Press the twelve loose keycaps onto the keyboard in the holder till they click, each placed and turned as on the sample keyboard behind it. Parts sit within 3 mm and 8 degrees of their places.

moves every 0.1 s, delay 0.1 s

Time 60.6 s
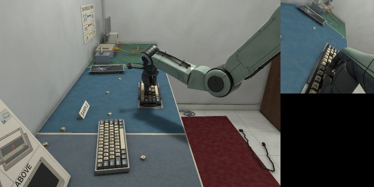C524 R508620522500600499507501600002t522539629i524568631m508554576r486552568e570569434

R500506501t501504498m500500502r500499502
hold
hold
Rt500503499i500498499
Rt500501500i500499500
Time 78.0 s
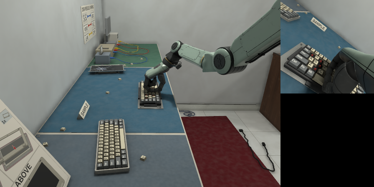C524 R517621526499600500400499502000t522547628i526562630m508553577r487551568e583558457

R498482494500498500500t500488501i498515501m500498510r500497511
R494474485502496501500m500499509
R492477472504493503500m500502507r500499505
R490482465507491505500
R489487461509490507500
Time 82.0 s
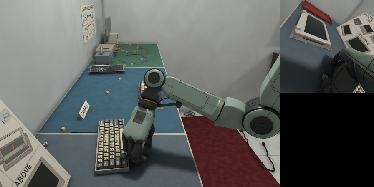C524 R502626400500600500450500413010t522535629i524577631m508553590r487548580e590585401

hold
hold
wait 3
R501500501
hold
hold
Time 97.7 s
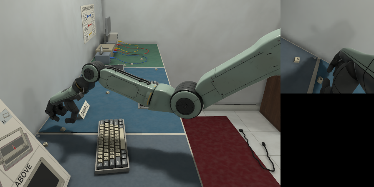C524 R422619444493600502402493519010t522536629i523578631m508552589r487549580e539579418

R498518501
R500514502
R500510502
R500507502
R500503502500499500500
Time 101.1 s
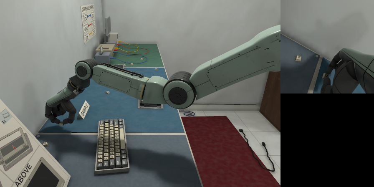C524 R421620444500600500401500517003t522540629i525569631m508554576r487552568e533571420

R506482508500500501500
R515478517501500504500
R524478525503499507500
R528481529505499511500
R530487530506499514500
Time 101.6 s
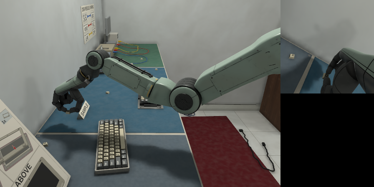C524 R428609452491600504402491516003t522540629i525569631m508554576r487552568e539577422

R533491530508499516500
R537493532510499517500
R540495535511499517500
R542496537510499511500
R542497537507499505500
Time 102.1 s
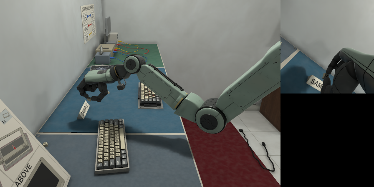C524 R449603472461589522410458509003t522540629i525569631m508554576r487552568e566598422

R541499537505500500500
R541500537504500497500
R542501536503500496500
R542502535502500496500
R543504534501499495500
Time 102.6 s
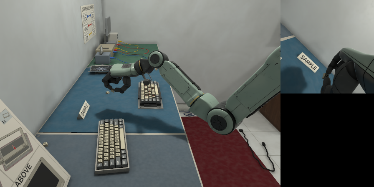C524 R470602490462588528409459506003t522540629i525569631m508554576r487552568e575600426

R543505534499499492500
R542506534494500487500
R540508534488499482500
R540511533485499480500
R540513531484499482500
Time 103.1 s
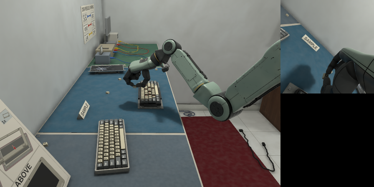C524 R494605508482597517402481507003t522540629i525569631m508554576r487552568e578596439

R537517527487499487500
R531520523491499492500
R520520515
R509516508
R502510503500500499500
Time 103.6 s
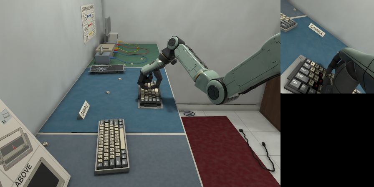C524 R511614518499600500400499507003t522540629i525569631m508554576r487552568e579587453

Rt502506498
hold
hold
R499507503t501505497i500495498
R499511503t500504498i500496499
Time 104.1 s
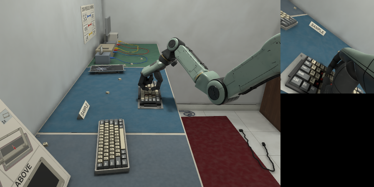C524 R512616519500600500400500507003t523540629i525569631m508554576r487552568e580587453

R499512502500501500500
R499511502m500499501r500500501
R499509502t501503498m500499502
R499506502i501497498r500499501
Rm500500502r500499501
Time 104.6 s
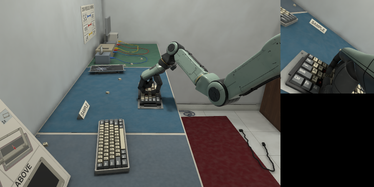C524 R511621519500600500400500508003t523539629i524569631m508553577r487551569e580588452

Rr500499501
R500502502r500500501
Rm500500501
Rt500503499i500498499
Rt500501500i500499500
R500502502t500499500i500501500m500500499
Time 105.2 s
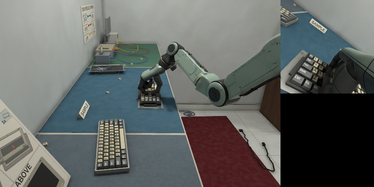C524 R512621519500600500400500508003t523539629i525569631m508553579r487551570e580588452

hold
Rt500498500i500502500m500499500
Ri500504500m500499505r500498504
Rt499500500i499503500m500500507r500499506
Rt499502500m500500507r500499507
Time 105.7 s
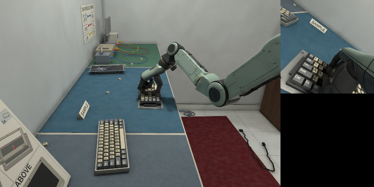C524 R512621519500600500400500508005t523538629i525572631m508552582r487549573e580588452

Rm500500505r500499505
R500502502t500501500r500499503
R501501502m500500502r500500502
R501499502
R500497502i500500499
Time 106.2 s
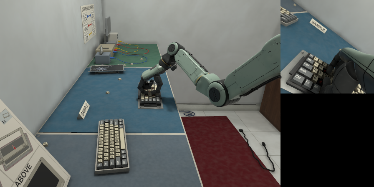C524 R512620519500600500400500508004t522540629i524573631m508552589r487549580e580588452

hold
R499501502
hold
hold
R501502502t500501500i500499500
R502502502t500505500i501496500
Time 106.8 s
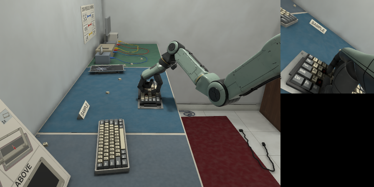C524 R512619519500600500400500508004t522540629i524573630m508552589r487549580e580588452

R502502502
R502502503t500504500i500495500
R501503503t500503500i500496500
Rt500503500i500495500
R499503502t500503500i501495500
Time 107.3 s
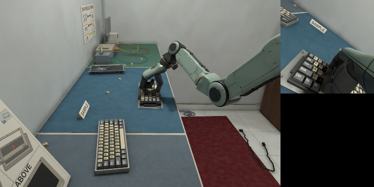C524 R513620519500600500400500508000t522546629i525567630m508552589r487549580e581588452

R499504501t500504500
R499505501t500501499i500499499
R500507502t500502499i500498499m500500498r500500498
R500509503500502500500m500500497r500500496
R500511502500504500500t500503498i500497499m500500496
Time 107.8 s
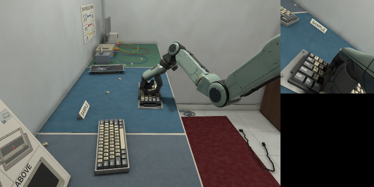C524 R513621519500600500400500509000t522548629i525563630m508552588r487549578e581589451

R500514502t501505498i501495499m500500496r500500496
R501516503m500500496r500500497
R501515503m500500496r500500497
R501515502m500500496r500501497
Rm500500496r500501497
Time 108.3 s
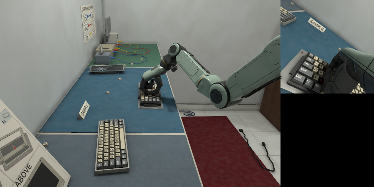C524 R513621519499600501401499512000t522548627i526562629m508553581r487549573e581589451

Rm500500496r500501497
R501514502i500497500
R501504502t500501500i499501501m500500502r500500501
R500493501t500493501i498509501m500500507r500499506
R493481498500501500500t500488501i498514501m500498507r500497508
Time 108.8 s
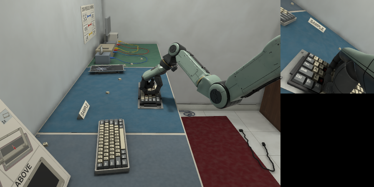C524 R513620519500600500401500512000t522547628i525566630m509552580r487549572e581589451

R485472492502503501500t500488501i498512501m499500508r500499507
R474474481505506504500m499501506r500500505
R463479472508508509500i500502500
R458485468511509514500
R458490466513509517500m500500501
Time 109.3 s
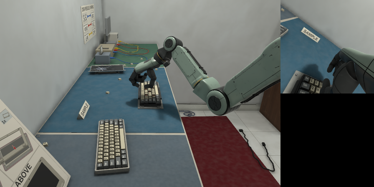C524 R499607509490599510403488521011t522535629i523578631m508553589r487548580e578593444

R459493464511509518500
R458495464508508519500
R457497464503508516500
R457499464499508511500
R458499464496507508500
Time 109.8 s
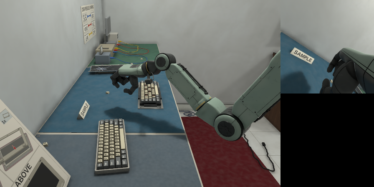C524 R473602487464589527417456535011t522535629i524578630m508552589r487548580e579604419

R459500463494506507500
R459500462493507506500
R460501462493507505500
R462502462493507505500
R463502462492507504500
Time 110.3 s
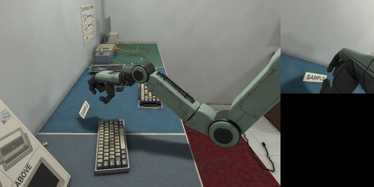C524 R450602464458588521428454552011t522535629i524578630m508552589r487548580e569602412

R463502461491507499500
R463502461489507493500
R464503463489507488500
R465504464490507485500
R470504466491506485500
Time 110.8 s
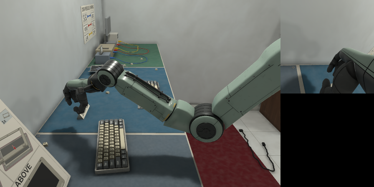C524 R430604441474596508432476569011t522535629i524578630m508552589r487548580e547589406

R475504471493505487500
R478505474495505488500
R480505476496505490500
R481507476498505492500
R482510476498504494500
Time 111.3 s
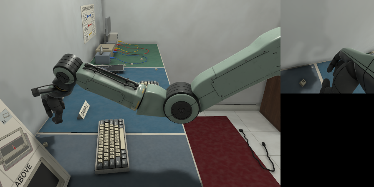C524 R420607427495600501436496577011t522535629i524578630m508552589r487548580e530573402

R486511480499503496500
R491512487500502499500
R495509494500501500500
R499504499
hold
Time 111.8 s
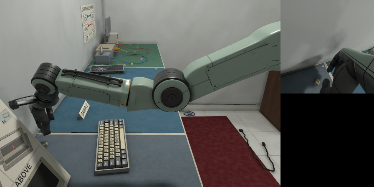C524 R414612418501600500440500580011t522535629i524578630m508552589r487548580e522561397

R501502501
hold
hold
R500507501
R500515501500501500500
R500517501500502500500
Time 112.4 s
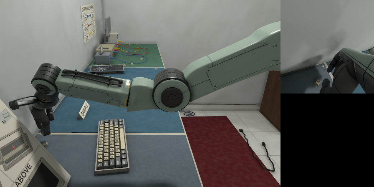C524 R414614418500600500440500580011t522535629i524578630m508552589r487548580e522561397

R500516500
R501517500500501501500
R501517501
R501516501
R500513501
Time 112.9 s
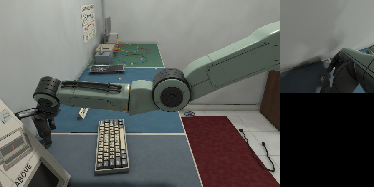C524 R414622418500600500442500581011t522535629i524578630m508552589r487548580e521560396

R500510501
R500505501
R501502501
hold
hold
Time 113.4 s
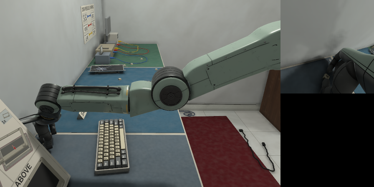C524 R414627418500600500442500581011t522535629i524578630m508552589r487548580e521560396

hold
hold
hold
R501501501
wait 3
Rt500504500i500497500
Rt500505500i500495500
Ri500495500
Ri501495500
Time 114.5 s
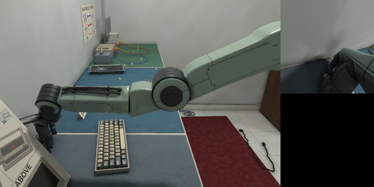C524 R414627418500600500442500581007t522538629i524575631m508552589r487548580e521560396

Ri501495500
Rt500501500i501495500
Rt500503500i500495500
Rt500501499i500499499
Rt500503498i500497498m500500498r500500498
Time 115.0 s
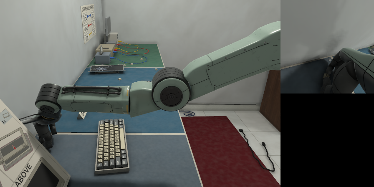C524 R414626418500600500442500581002t522540630i525569631m508552589r487548580e521560396

Rt501505497i501495497m500500496r500500496
R501499501
R501496501t501506497i501494497m500500496r500500496
R501490501m500500496r500500497
R500482501m500500496r500500497
